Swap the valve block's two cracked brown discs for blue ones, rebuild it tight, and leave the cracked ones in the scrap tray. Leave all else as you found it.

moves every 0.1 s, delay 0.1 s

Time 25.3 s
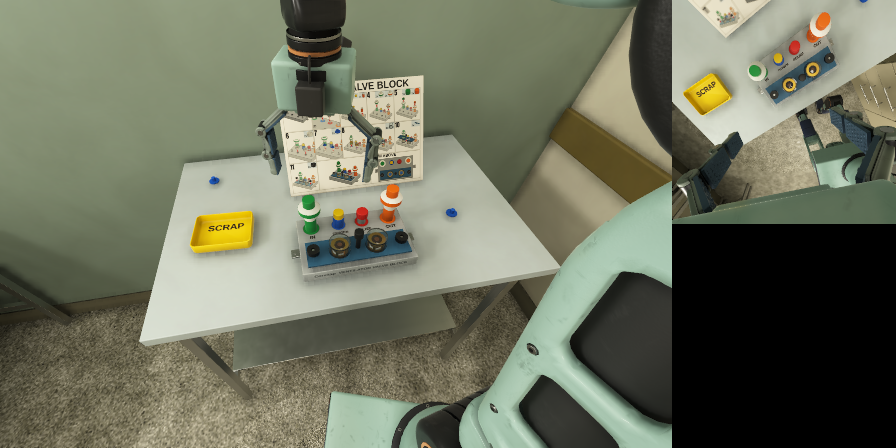C549 R494581345499600500599501487138e532505266

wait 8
B500502500
B498506499
B496512498
B494519497
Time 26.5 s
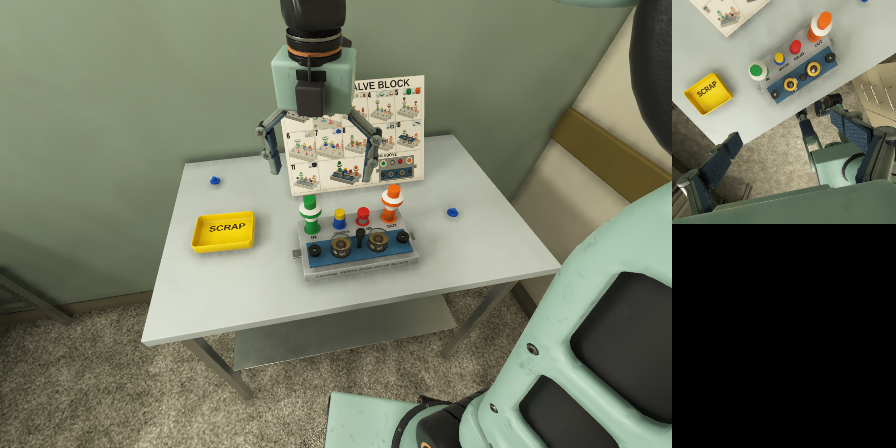C549 R494581345499600500599501487138e533505267

B492525496
B491530495
B490533494
B489534494
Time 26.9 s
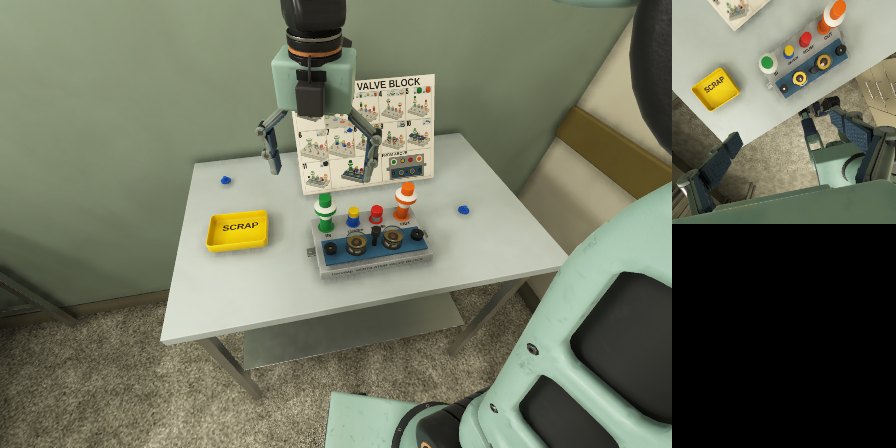C549 R494581345499600500599501487138e532505266

B489534495
B490533495
B491530495
B492526495
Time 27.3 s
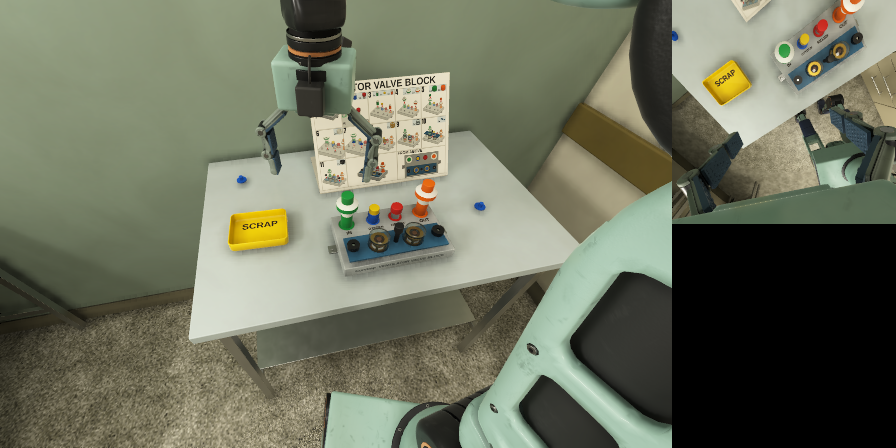C549 R494581345500600500599500487138e533505266

B493521496
B495515498
B497509499
hold
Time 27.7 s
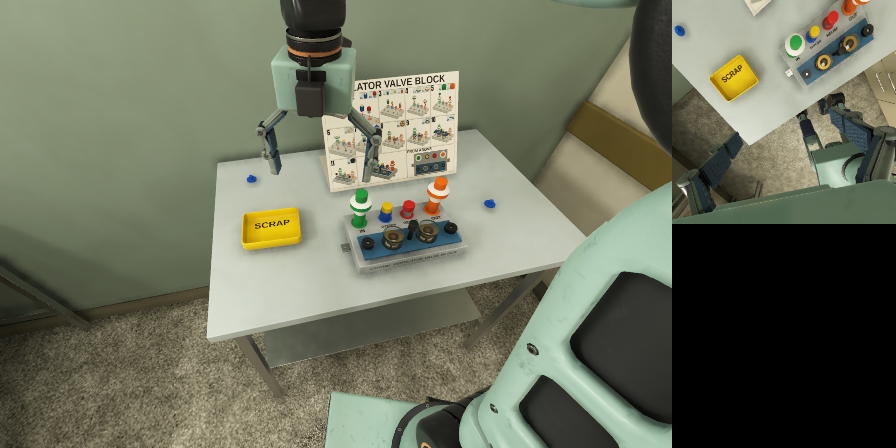C549 R494581345500600500599500487138e533505267

hold
hold
hold
hold
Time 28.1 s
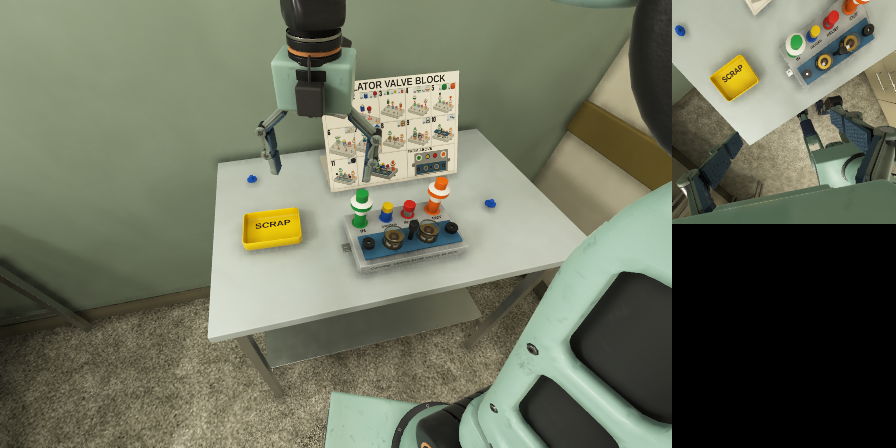C549 R494581345499600500599501487138e532505266

R504506501500521500460
R508513503500541500460
R514523506500549500460
R518531508500549500460
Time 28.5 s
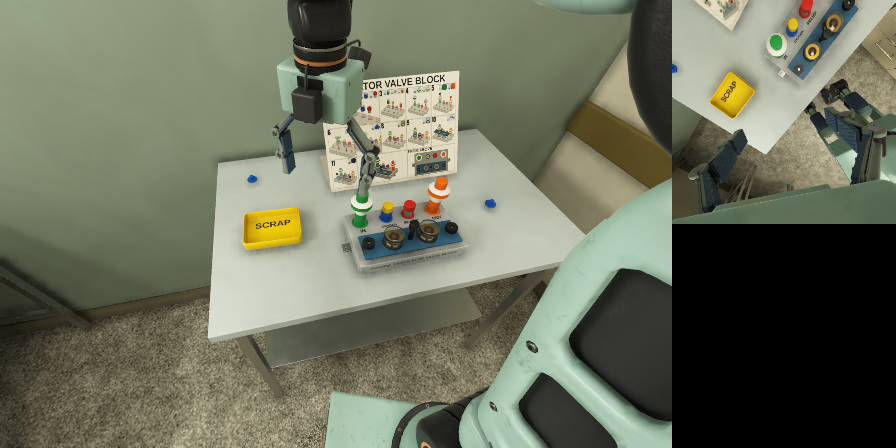C549 R497587346500600500582500442114e533505267

R521535508500550500460
R521536508500550500460
R521536508500549499460
R520536508500550499467
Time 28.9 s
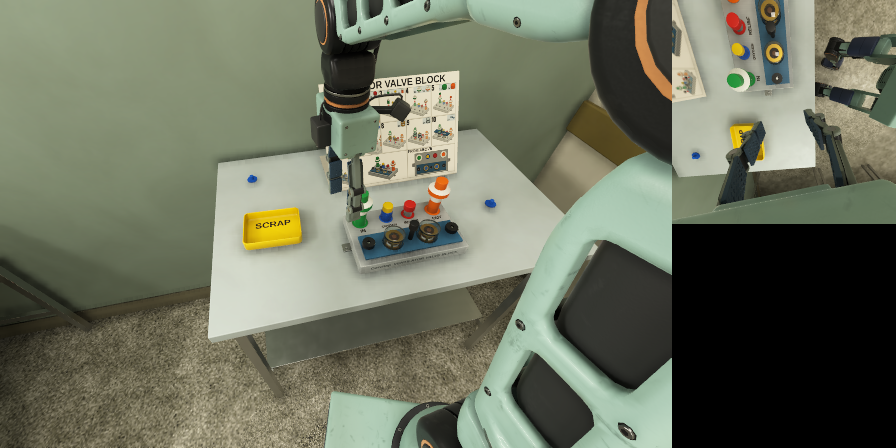C549 R507604351500600499511499401048e532505271

R520536508501549500500
R520536508501549500500
R519537507501549500500
R517536507501549499500
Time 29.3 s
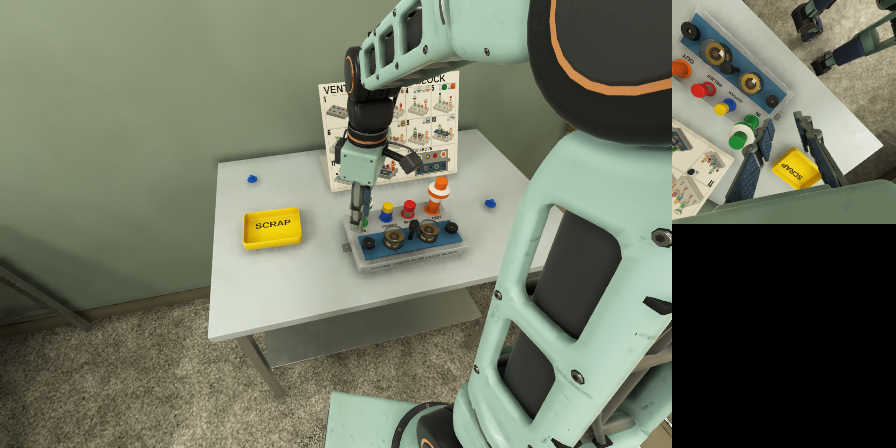C549 R516620354500600500441500419037e531507278

R515534505500549499500
R512531505500547500500
R507523503501535500500
R502514501501521500500
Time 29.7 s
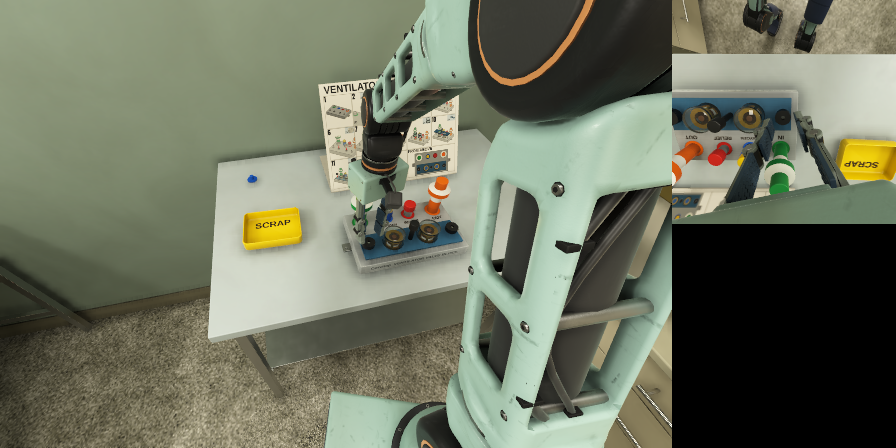C549 R520632356500600499407499463037e528510286

R500506500501510500500
hold
hold
R500500500
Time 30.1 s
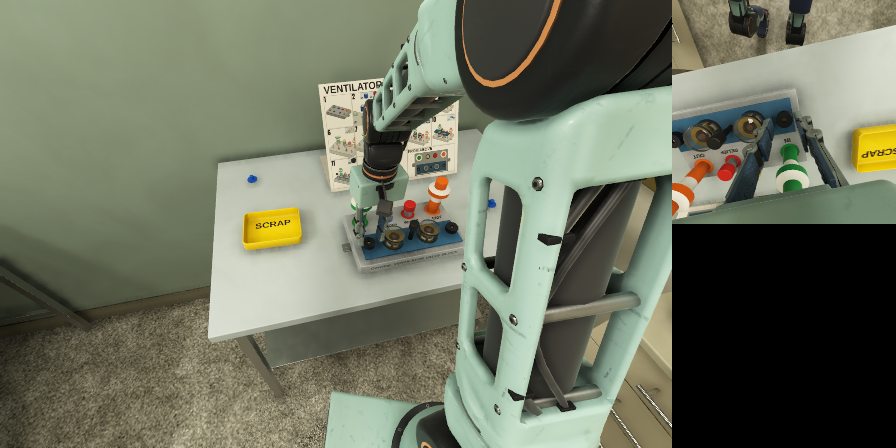C549 R520633356499600500404500471037e528510286

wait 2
R500504501
R499508501500501499500
R499510501
R500509500500502500500
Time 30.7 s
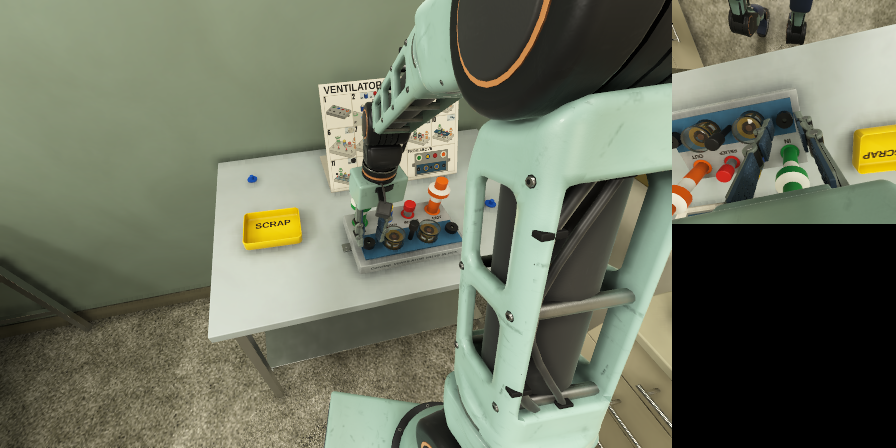C549 R520635356500600500404500472037e527511288

R501507500
R500504500500502500481
hold
hold
